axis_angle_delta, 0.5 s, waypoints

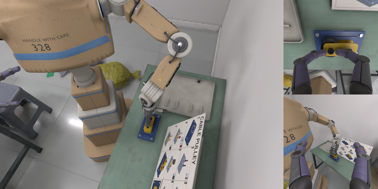R 301 -116 522, -13 99 -7, 99 13 0, 126, tips 0 -74 146, 0 74 147. L 301 315 54, -1 0 -100, 89 -45 0, 22, tips 0 20 130, 0 -19 131. Base. Camera 735 254 993, -54 4 -84, 20 98 -8

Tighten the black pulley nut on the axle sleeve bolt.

right position: 0.0 0.0 0.0
left position: 0.0 0.0 0.1; rotation: 0.00 0.00 1.00 63.7; gripper: 2.1; thumb: 0.0 0.0 0.0; index: 0.0 0.0 0.0
base: 0.0 0.0 0.0
